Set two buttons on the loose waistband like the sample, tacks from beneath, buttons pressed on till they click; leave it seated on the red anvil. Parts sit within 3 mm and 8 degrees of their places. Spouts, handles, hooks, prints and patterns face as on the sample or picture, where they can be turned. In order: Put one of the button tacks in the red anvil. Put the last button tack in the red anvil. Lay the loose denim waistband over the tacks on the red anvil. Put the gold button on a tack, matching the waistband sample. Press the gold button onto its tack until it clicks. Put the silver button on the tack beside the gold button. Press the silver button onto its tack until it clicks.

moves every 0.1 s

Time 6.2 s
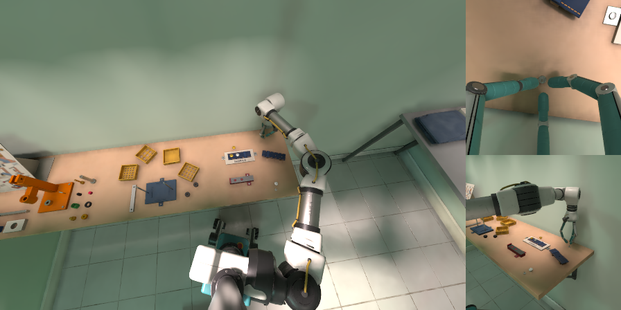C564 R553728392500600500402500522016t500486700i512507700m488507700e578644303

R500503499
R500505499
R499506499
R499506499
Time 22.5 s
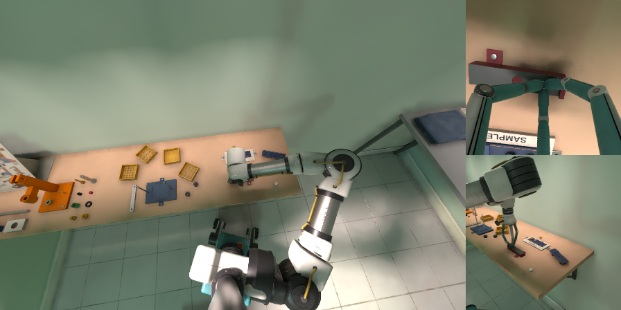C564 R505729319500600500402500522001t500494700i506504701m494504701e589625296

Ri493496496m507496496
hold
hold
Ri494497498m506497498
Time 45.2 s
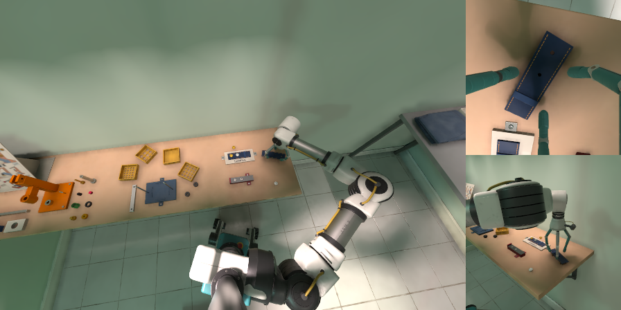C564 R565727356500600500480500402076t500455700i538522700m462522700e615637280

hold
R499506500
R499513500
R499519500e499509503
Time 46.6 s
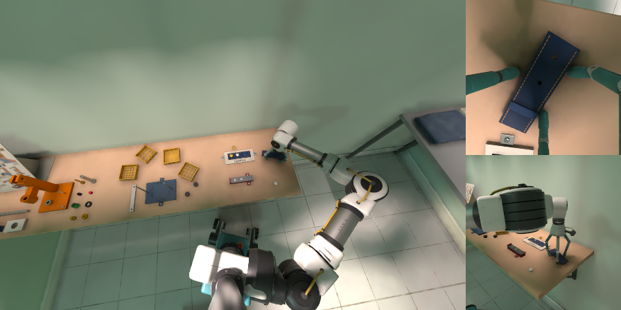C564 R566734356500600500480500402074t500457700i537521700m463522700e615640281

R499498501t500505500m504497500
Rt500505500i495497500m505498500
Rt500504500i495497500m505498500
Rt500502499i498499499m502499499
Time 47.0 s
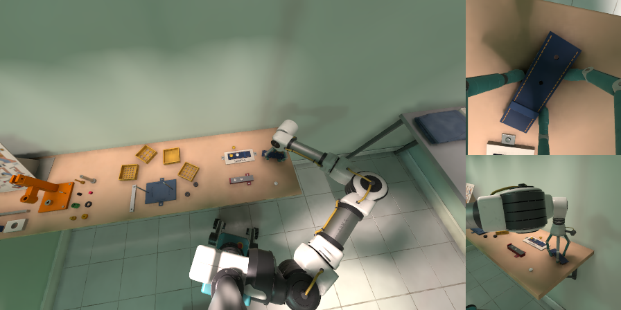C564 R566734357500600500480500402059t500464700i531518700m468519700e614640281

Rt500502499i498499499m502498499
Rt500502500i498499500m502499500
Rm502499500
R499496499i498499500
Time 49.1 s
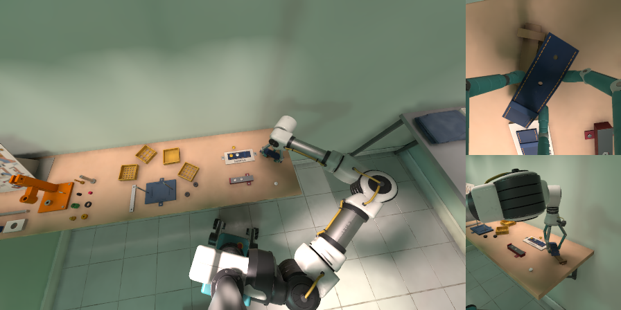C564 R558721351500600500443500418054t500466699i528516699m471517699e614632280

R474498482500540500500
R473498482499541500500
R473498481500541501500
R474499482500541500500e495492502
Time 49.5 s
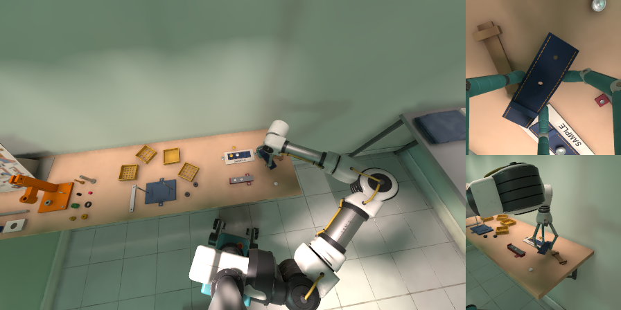C564 R549720345500600500410500456054t500466699i528516699m471517699e612628281

R474499482500541500500e493490503
R473499482499541500500
R473499481499541500500
R474498482500541500500
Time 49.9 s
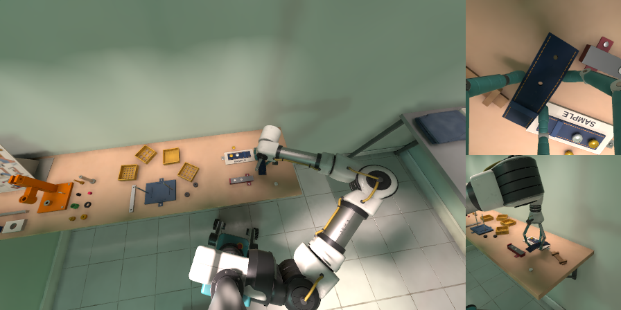C564 R540720338500600500400500505054t500466699i528516699m471517699e608624282

R474498481500540500500e490490504
R473499481500540500500e488489505
R473499482500541500500e487490506
R473500482500541501500e486490506
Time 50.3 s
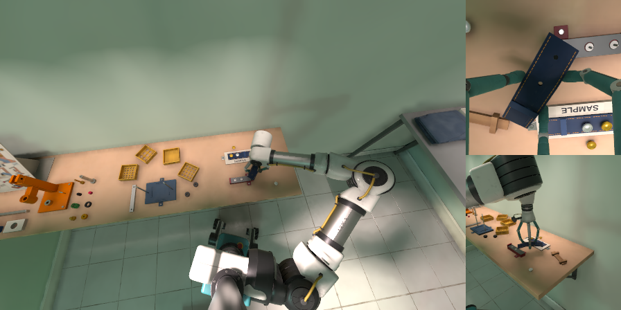C564 R531720332500600500415500552054t500466699i528516699m471517699e604621284

R474499482500541501500e487490505
R474500481499541500500
R474500482499540500500
R476502484500537500500
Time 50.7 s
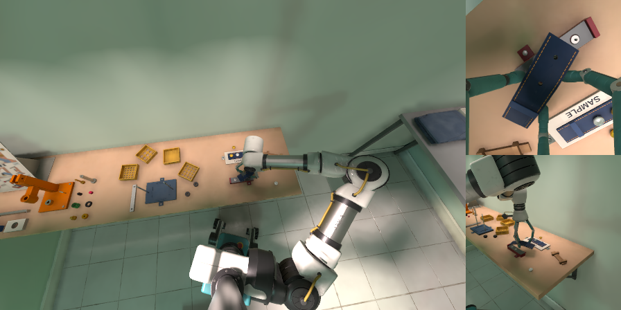C564 R522721327500600499450500587054t500466699i528516699m471517699e598617287

R479504486500533500500
R485508489500525500500e490498505
R491510494500518500500e494501504
R496508497500510500500e498501502
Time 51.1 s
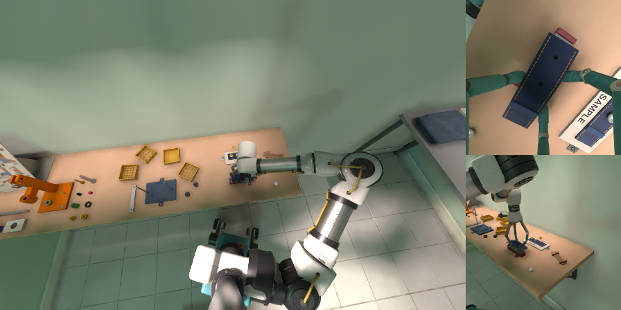C564 R516723322500600500482500598054t500466699i528516699m471517699e594615289

hold
hold
hold
hold
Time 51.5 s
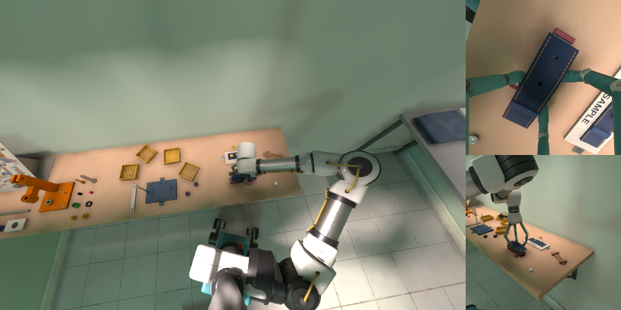C564 R516725323500600500486500599054t500466699i528516699m471517699e594616290

R499500500
R499502499
R499504500
R499504500
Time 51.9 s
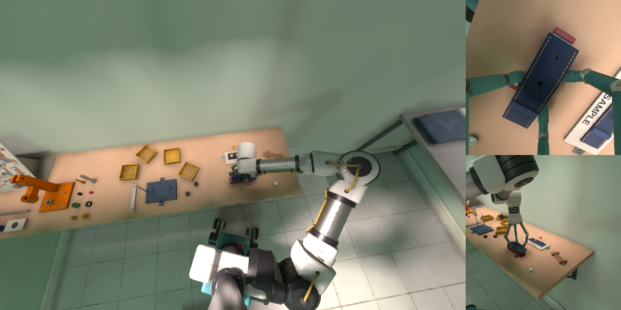C564 R516726323500600499486501599054t500466699i528516699m471517699e594616290

R499504500
R499504499
R499504499
R499504499
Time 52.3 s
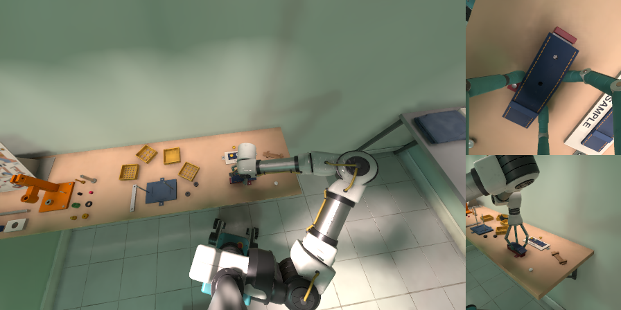C564 R516728323500600500486500599054t500466699i528516699m471517699e594618291

R499504499501501500500
R499504499
R499504499
R499504499
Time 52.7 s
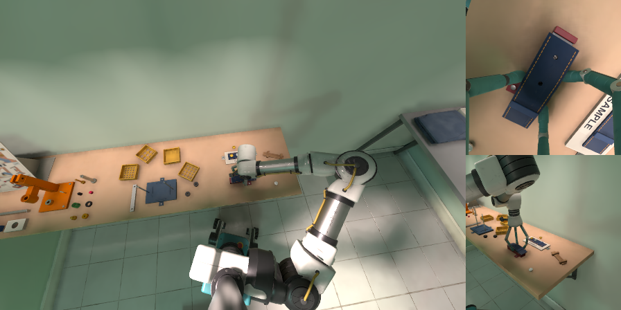C564 R516730323500600500487500599054t500466699i528516699m471517699e594618291

R498504499
R498504499
R499504500
R499504500
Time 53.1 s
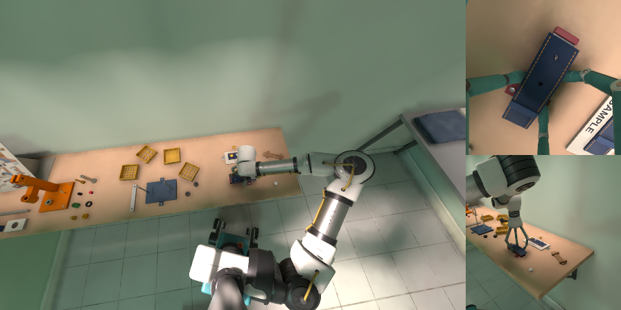C564 R516731323500600500487500599054t500466699i528516699m471517699e593619292

hold
hold
hold
hold
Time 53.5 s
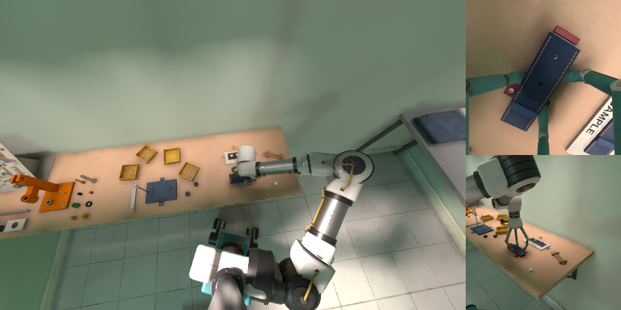C564 R516732323500600500487500599054t500466699i528516699m471517699e593620292

Rt500498500i502501500m498501500
Rt500494500i507504500m494503500
Rt500491500i509505500m492505500
Rt500492500i508504500m493504500
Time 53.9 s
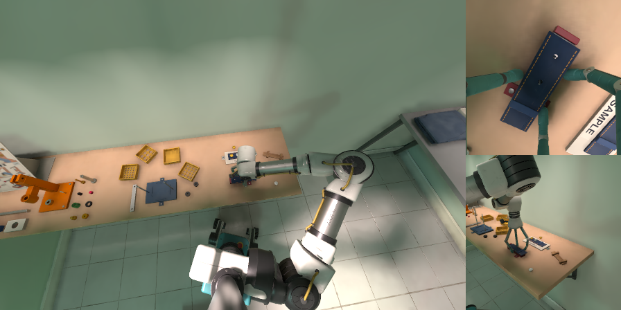C564 R516732323500600500487500599066t500460699i534520699m466520699e593620292

Rt500496500
hold
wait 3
R499493499
R499486500t500503500i498499500m502499500
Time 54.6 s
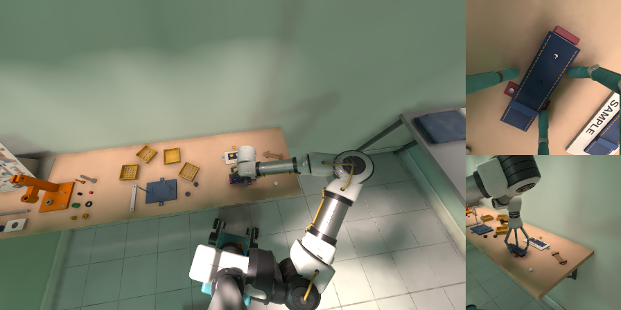C564 R516732323500600500487500599075t500456699i538522699m462522699e593620292

R498475504500504500500t500508500i493496500m507496500
R496470511500508500500t500512500i490494500m510494500e497486495
R493473523499514500500t500512500i490494500m510494500e489487500
R489480535499518500500t500512500i489494500m510494500e482494507
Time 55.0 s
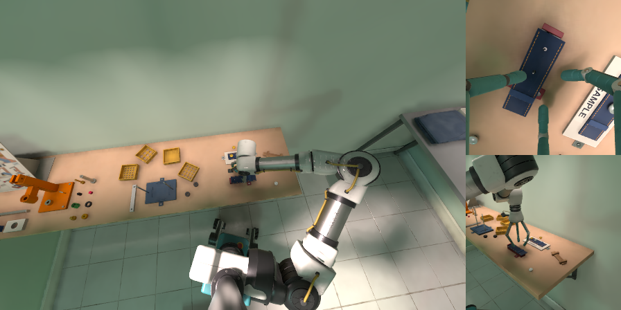C564 R515722326499600500495500600052t500468699i529516700m472516699e592615290

R488489543500520499500t500501500i498499500m502499500
R487495546500521499500t500501500i498499500m502499500
R487499546501522500500t500503500i497498500m503498500
R487499546501522500500
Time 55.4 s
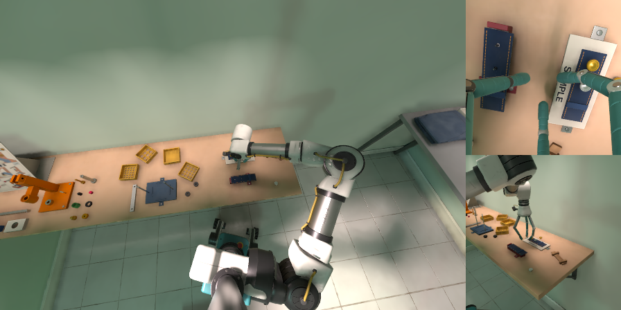C564 R511720343500600499521501598041t500473699i523513700m476514699e583616295

R488499546501521500500i496498500m504498500e470509515
R487499546501521500500t500501500
R488500546501521500500
R488502545501521500500
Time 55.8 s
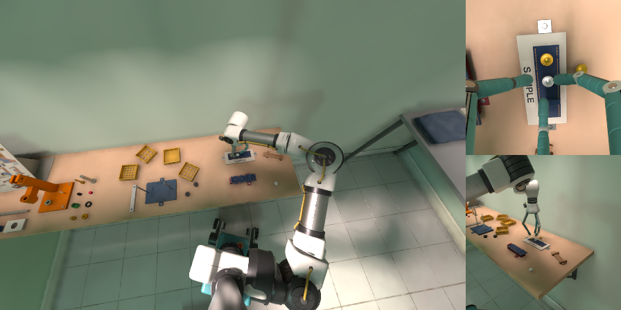C564 R507720359500600500546501589033t500477699i520511699m480512699e572620300

R488510542501521500500
R489519537501520500500
R493527524501515500500
R496530512501509500500e485521508
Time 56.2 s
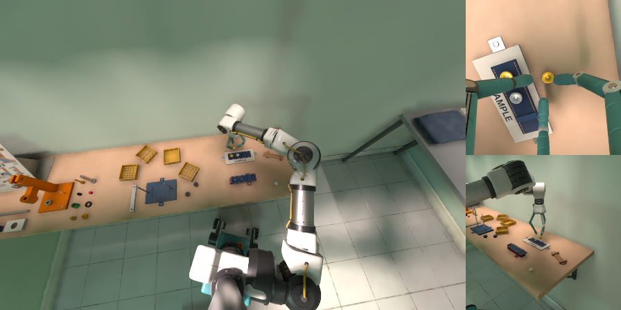C564 R504726372500600499566501575033t500477699i520511699m480512699e562629304

R499525503
R499517500
R499509500
hold
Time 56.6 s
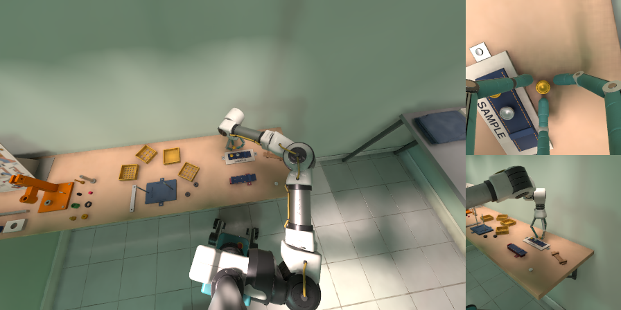C564 R504733374500600500569500573033t500477699i520511699m480512699e560632306

hold
hold
Rt500503500i498499500m502499500
Rt500505500i496498500m504498500
Rt500505500i496498500
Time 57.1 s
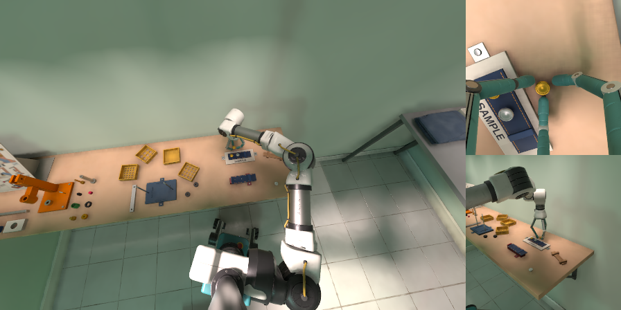C564 R504734374500600500568500573026t500481699i517510699m483510699e560632306

Rt500505500i496497500m504498500
Rt500505500i496497500m503498500
Rt500505500i496498500m503498500
Rt500501500i496498500m504498500
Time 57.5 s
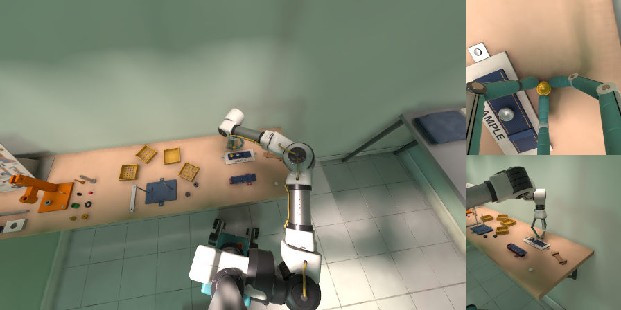C564 R504734374500600500568500573019t500485700i513508700m485509700e560632306

Rt500503499i496498499m504497499
Rt500507497i491494496m509494496
Rm508495496
R499498499
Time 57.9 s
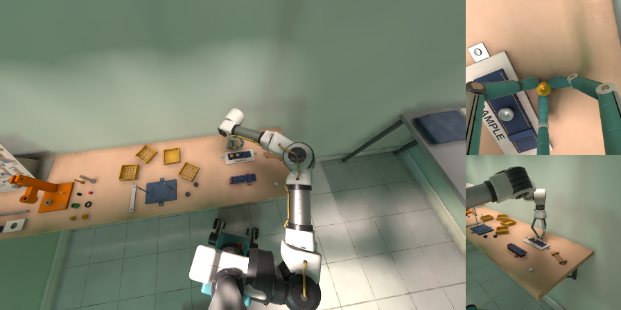C564 R504734374500600500568500573017t500486699i513507699m486508699e560632306

R499496499
R499492499m509496497
R499486499
R499482499
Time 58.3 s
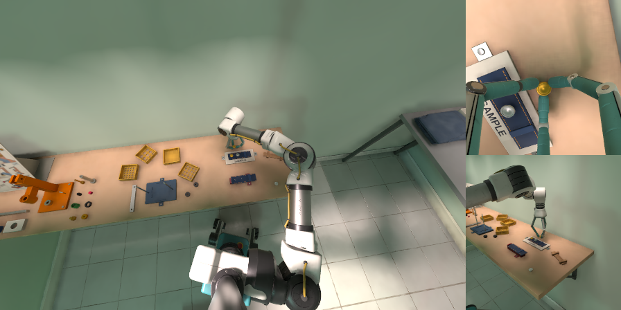C564 R504731374499600500568500573017t500486699i513507699m486508699e561631305

R499481499
R499483499
R499489499
R500494499
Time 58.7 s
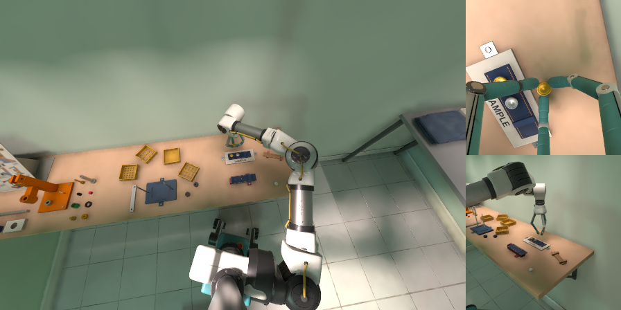C564 R504726374499600500568500573017t500486699i513507699m486508699e561629305

hold
hold
hold
R499493497
R499486492
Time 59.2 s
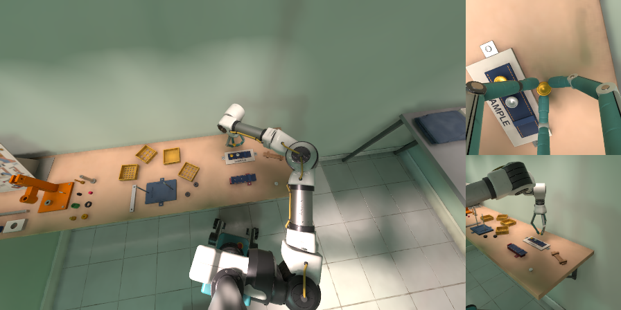C564 R504725373500600500568500573017t500486699i513507699m486508699e561628304

R499477482e507479493
R499473470t500505499i491496497e514472490
R500477455
R501487443
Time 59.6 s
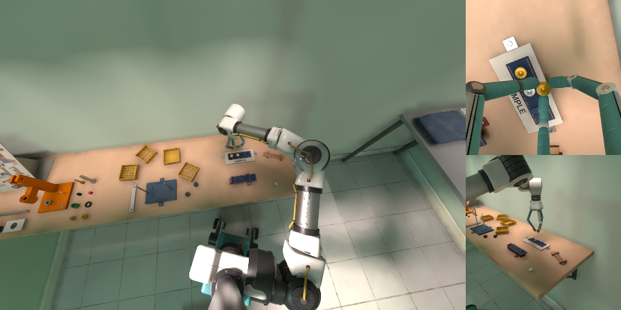C564 R504717364500600501568500573017t500486699i513507699m486508699e567619301

R502495436
R501498433e525476482
R501500433e521477482
R501501434e517479483
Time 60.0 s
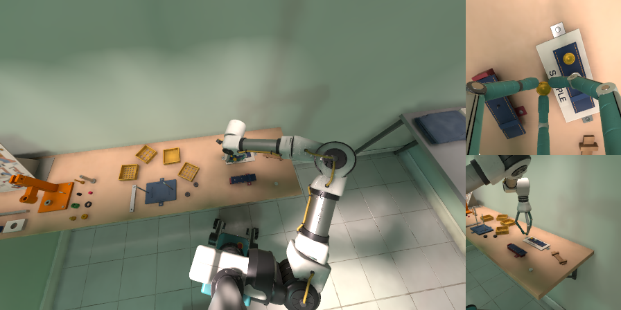C564 R505716342500600501568499573017t500486699i512507699m486508699e576609294

R500501439e514483485
R500500447
R500500459
R500500471
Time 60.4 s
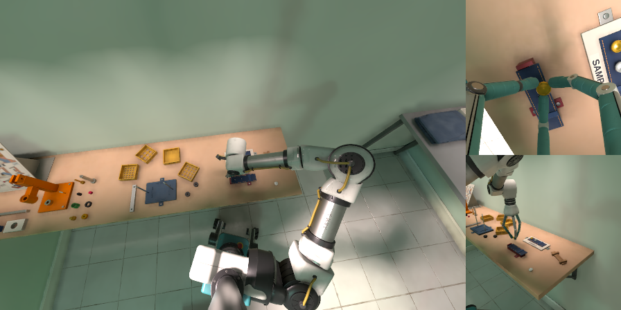C564 R505717322500600501568500573017t500486699i512507699m486508699e581603289

R500500484
hold
R498499498499500500500
hold
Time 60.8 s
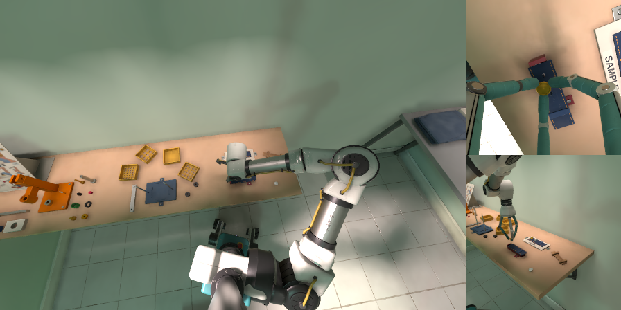C564 R505717318500600500569500573017t500486699i512507699m486508699e581602288

hold
R499505499
R498511499
R498518500
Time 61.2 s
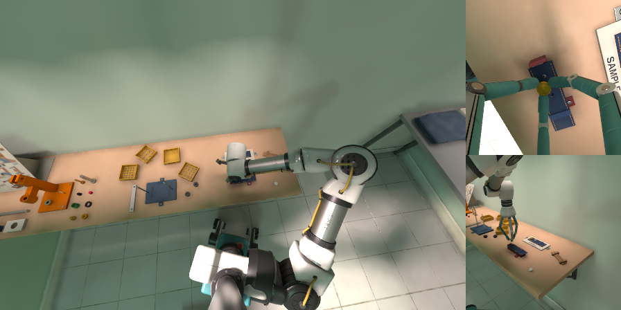C564 R505719318499600500569501573017t500486699i512507699m486508699e581603289

R498521500
R499518499
R499513499e496504504
R499508500e496503503
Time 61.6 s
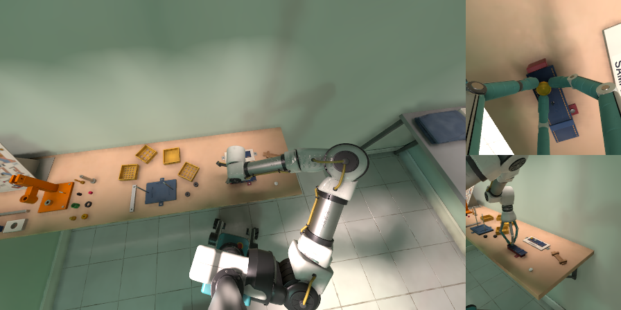C564 R505725318499600500568501573017t500486699i512507699m486508699e579606291

R499506500
R499504499
hold
hold
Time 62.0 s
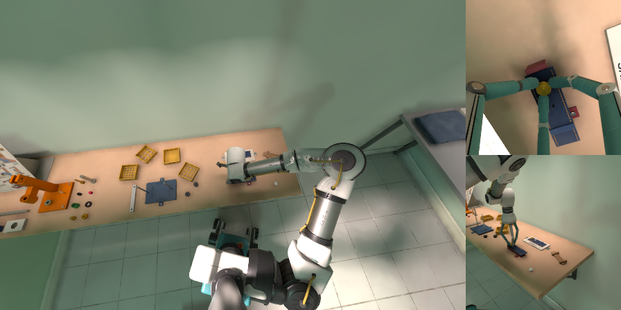C564 R505727318500600500568501573017t500486699i512507699m486508699e579607292

hold
Rt500504498i493496497m507497498
Rt500502499i497498499m503499499
Rt500499500i501500500m499500500
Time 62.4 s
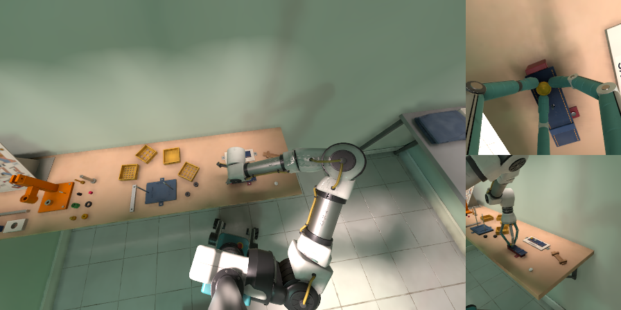C564 R505727318499600500568501573018t500486699i513507699m486509699e579607292

Ri501501500m499501500
Rt500498500i501501500m498501500
Rt500497500i502501500m498501500
Ri502501500m498501500
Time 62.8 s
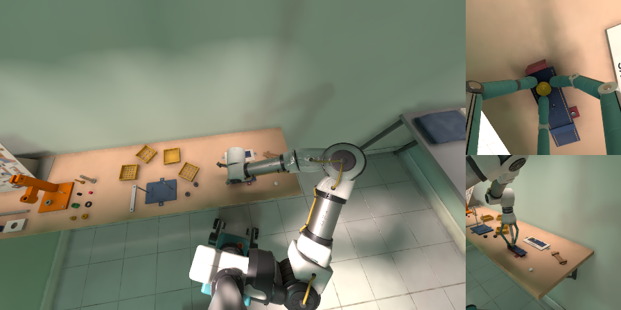C564 R505727318499600500568501573024t500482699i515509699m483510699e579607292

Rt500497500i503501500m499500500
R499498500i502501500
R499494500
R499489500t500501500i498499500m501499500
R499488499t500504500i496498500m504498500
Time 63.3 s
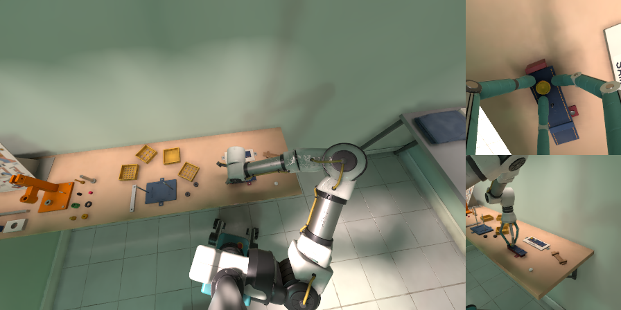C564 R505726318499600500568500573026t500481699i517510699m483510699e579606291

R499490499i496498500
Rt500504500i496498500m503498500
Rt500504500i496498500m503498500
R500500500i496498500m503498500
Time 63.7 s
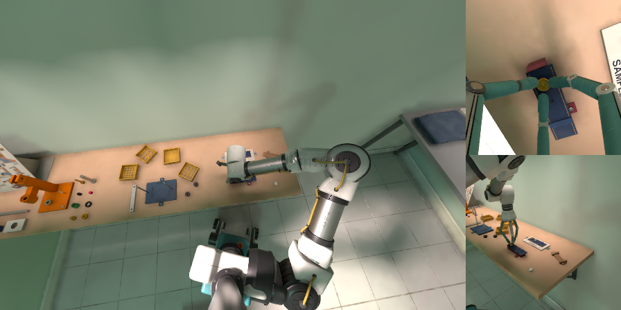C564 R505724318499600500568500573015t500486699i512507699m487507699e580605290

R499501499t500504500i496498500m503498500
R499502499t500504500i496497500m503498500
Ri496497500m503498500
R499502499t500504500i496497500m503498500
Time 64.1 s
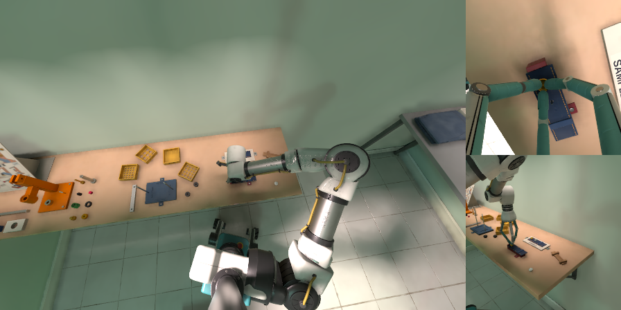C564 R505724318499600500568501573005t500491699i507504700m491505699e580605291

R499502499t500504500i495498500m504498500
R499504499
R499504500t500504500m504498500
R499506499t500504500m504498500
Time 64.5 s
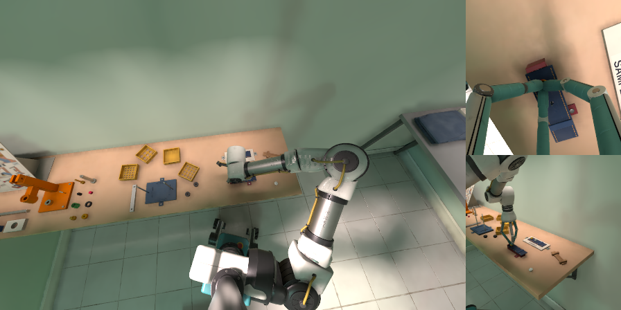C564 R505725319499600500568500573000t500493700i504503700m493503700e580606291

R500507499t500501499i498498499m502499499
R500510499t500506498i492495497m508496497
R500511499t500508497i490494496m510494496
R500511499m510495497
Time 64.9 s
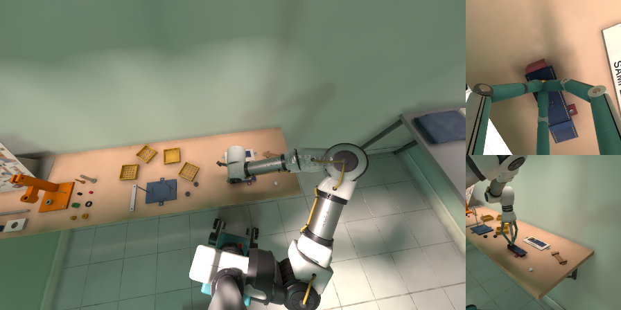C564 R505725320499600501568500573000t500494699i503502699m494503699e580606292

hold
hold
R500502499
R501494498
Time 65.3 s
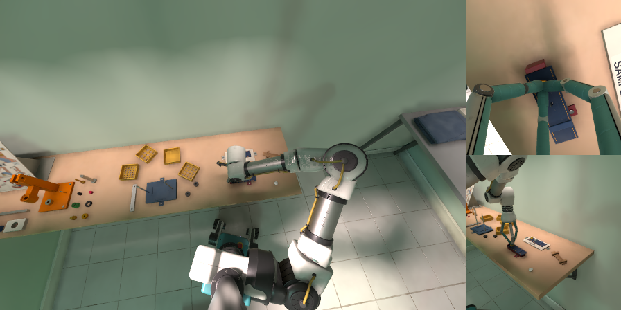C564 R505726320499600500568500573000t500495699i503503699m495502699e580607292

R508482498t500501499i497497498m503499498
R518470497t500491500i508504500m493505500e520484481
R535471496t500484500i515508500m487508500
R551481494t500485501i515509501m487508501
